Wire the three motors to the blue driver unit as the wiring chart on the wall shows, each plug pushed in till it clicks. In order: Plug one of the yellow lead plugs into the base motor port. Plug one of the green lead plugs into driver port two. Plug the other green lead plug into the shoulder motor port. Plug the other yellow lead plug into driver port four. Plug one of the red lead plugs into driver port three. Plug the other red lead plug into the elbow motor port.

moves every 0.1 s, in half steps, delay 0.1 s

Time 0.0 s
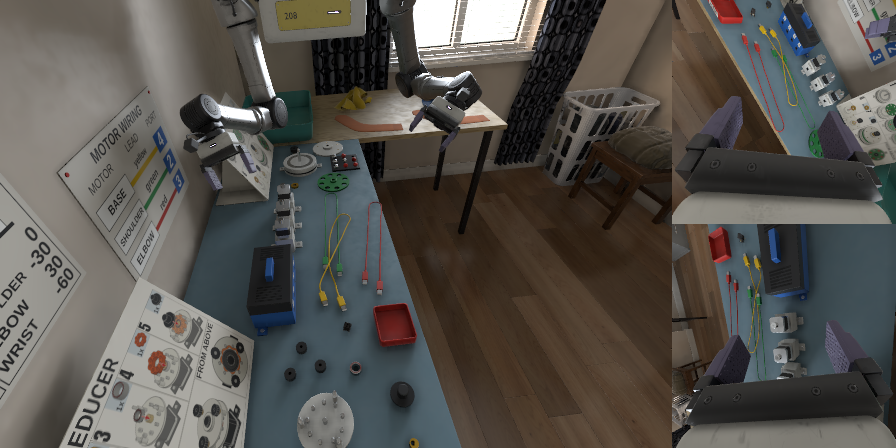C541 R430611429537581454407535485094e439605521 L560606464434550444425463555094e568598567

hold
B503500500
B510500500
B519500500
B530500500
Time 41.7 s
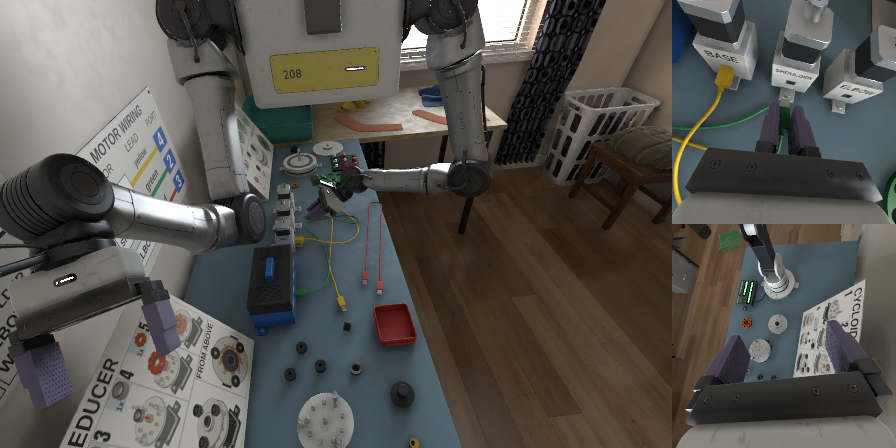C541 R443573287534566433408509462094e445600375 L470664453421560490488500599015e578611425

L477510498
hold
hold
hold
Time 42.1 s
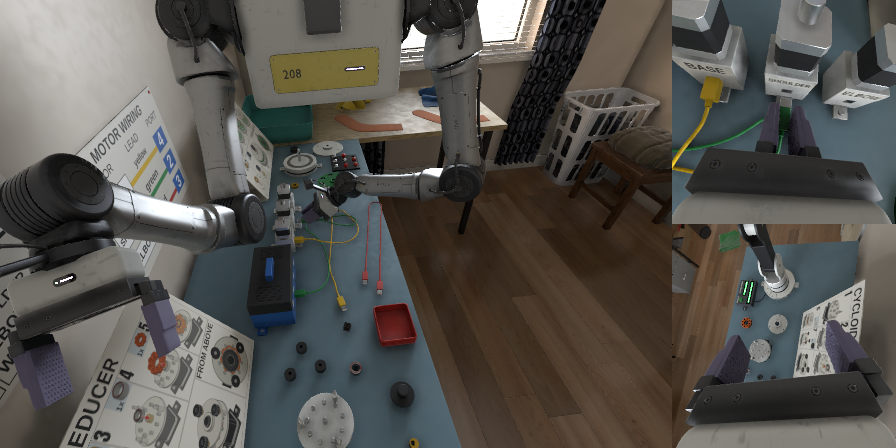C541 R443573287534566433408509462094e445600375 L468665453421560492490500600015e575612423

L493500501
L486500502
L482498500
L485500497
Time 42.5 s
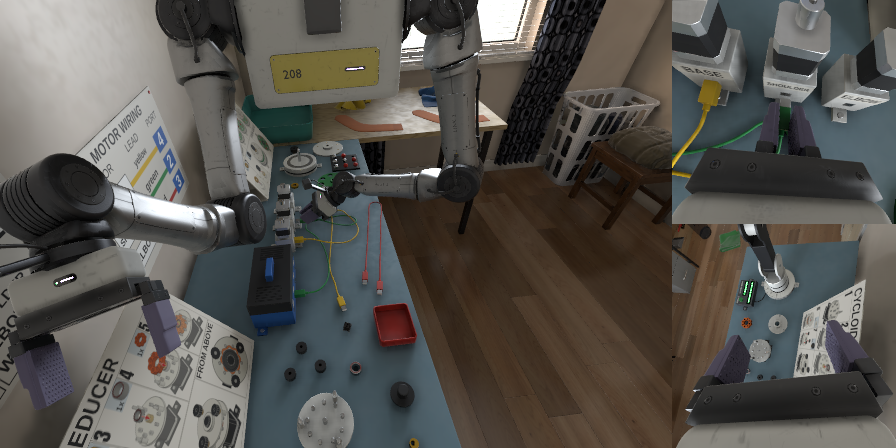C541 R443573287534566433408509462094e445600375 L466665453420560492490500600015e574612424

L485500497
L483500499
L479500497
L475500498
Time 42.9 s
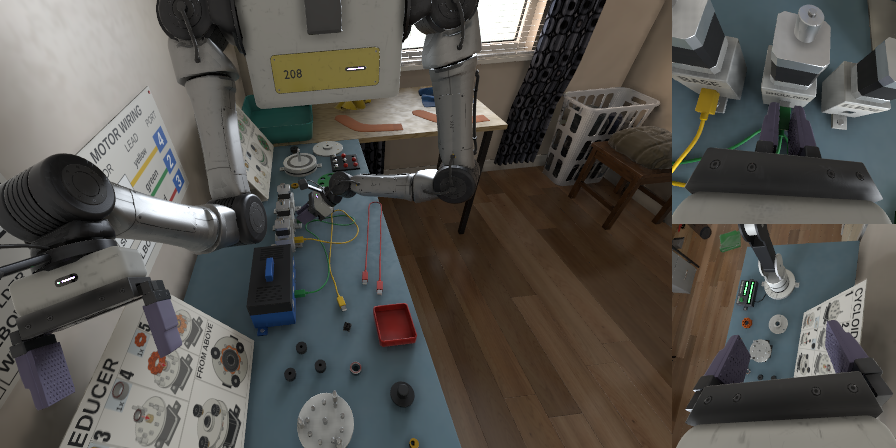C541 R444573287534566433408509462094e445600375 L463665453421560492490500600015e571613423

L473500497
L469500498
L470500496
L479498497
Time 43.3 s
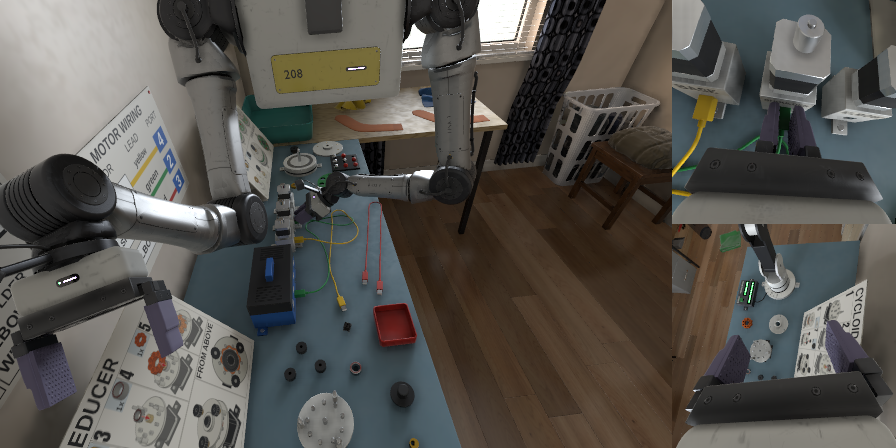C541 R444574287534566433408509462094e445600375 L461665453422561492490500600015e568614423

L486498499
L494498500
L500498500
L506498500
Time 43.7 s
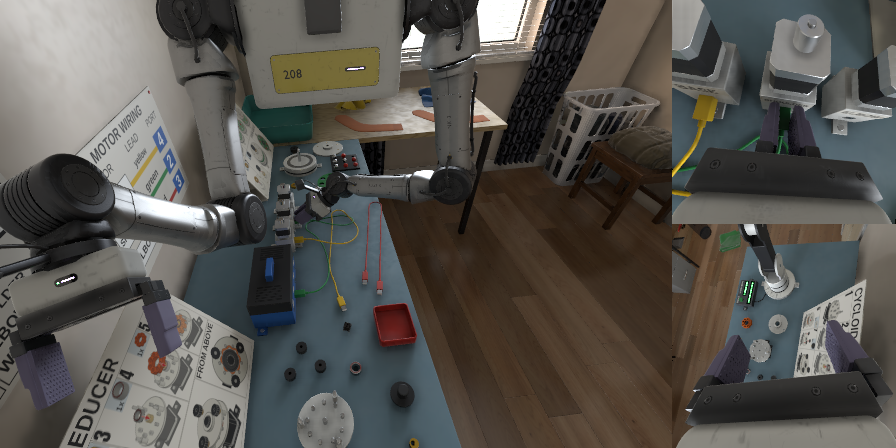C541 R444573287534566433408509462094e445600375 L461665453421561492490500600015e568613423

hold
L506498500500500500500
hold
hold
L506498500500500500513
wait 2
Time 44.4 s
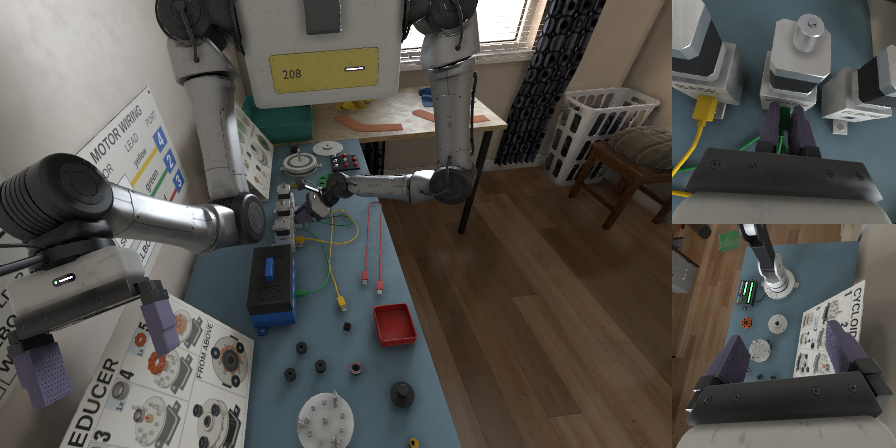C541 R443573287534566433408509462094e445600375 L462665453421561492490500600015e569613423

hold
hold
hold
L501496502
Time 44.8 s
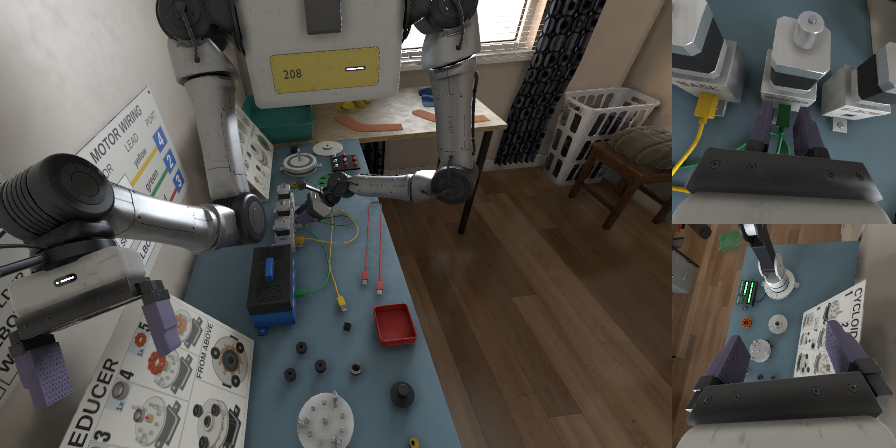C541 R443573287534566433408509462094e445600375 L462665453421561492490500600028e570613423

L516480500500492500500
L530464498500484500500
L538456489500474500500
L537458473500466500500
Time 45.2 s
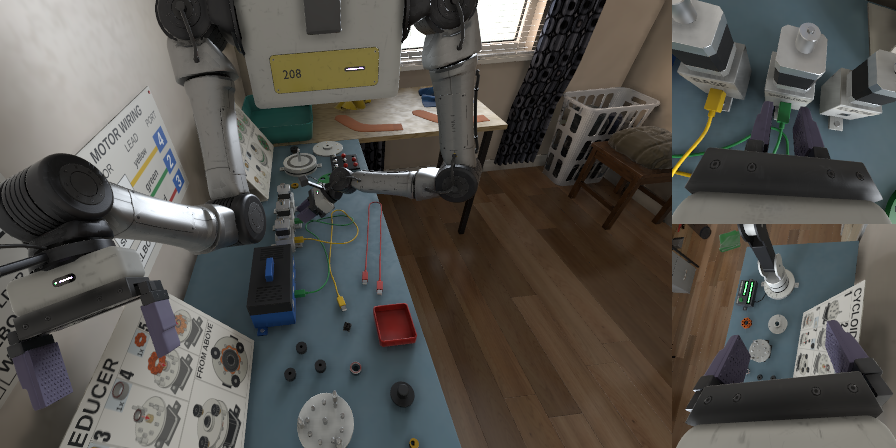C541 R443573287534566433408509462094e445600375 L465661452421561488485500599028e574613425

L530474455500462500500
L523490443498462501500
L519500439498462501500
L519500439498462501500
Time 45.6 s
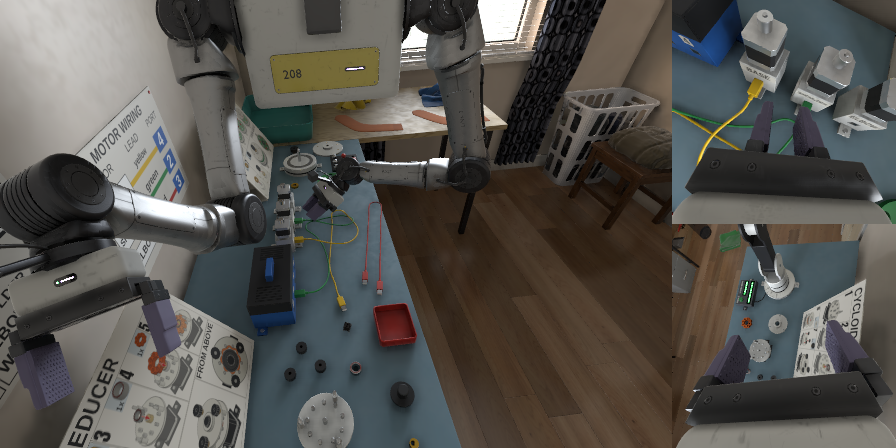C541 R443573287534566433408509462094e445600375 L472655444427560468460500592028e581611432

L519500439500462500500
L517500440500462500500
L519500439498462501500
L520500440498462501500e492504509
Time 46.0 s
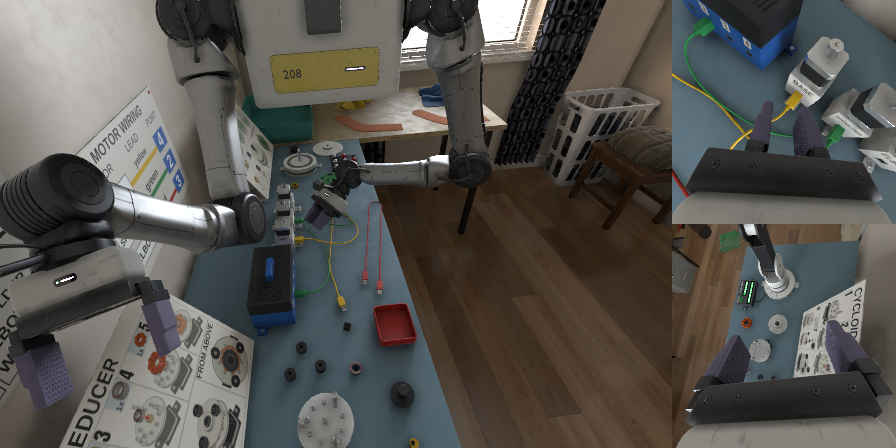C541 R443573287534566433408509462094e445600375 L476655431439560449436500577028e582611437

L520502440500462500500
L520500440500462500500
L520500443500462500500
L521502442499462498500
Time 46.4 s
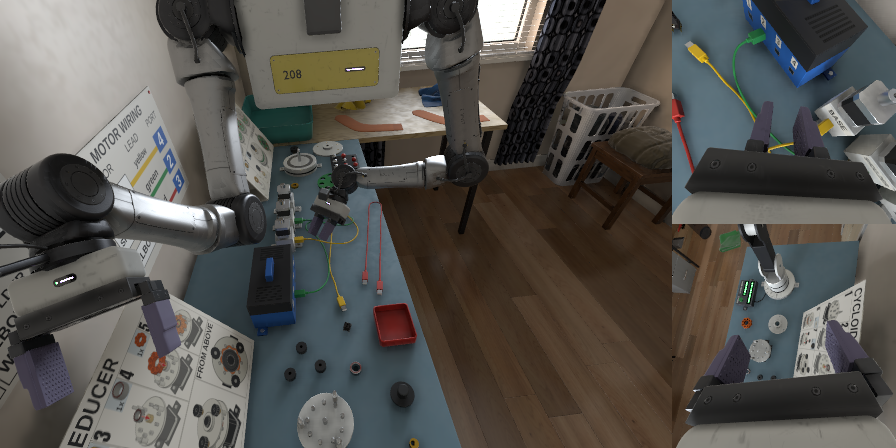C541 R443573287534566433408509462094e445600375 L480655418455560434417500556028e581612440

L521502442499464498500
L520502443500464500500
L520504443500462500500
L521506442499462498500
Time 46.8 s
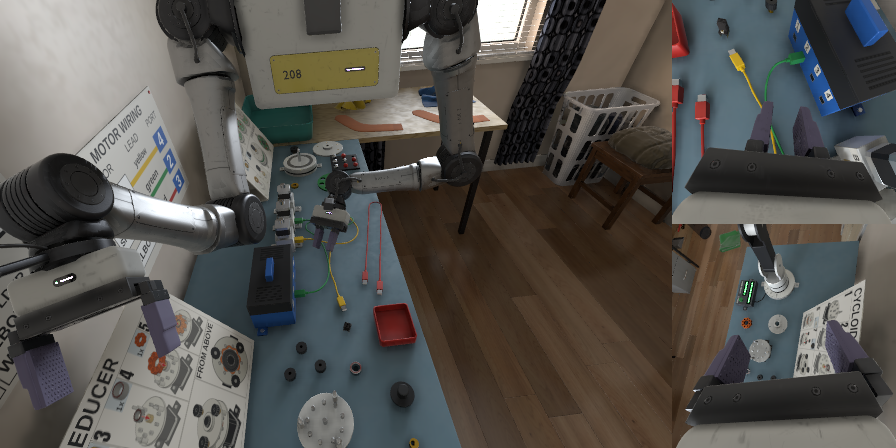C541 R443573287534566433408509462094e445600375 L484655406474560424405500532028e576613442

L521504445497462500500
L521506445498462501500
L521508445500462500500
L521508445500462500500
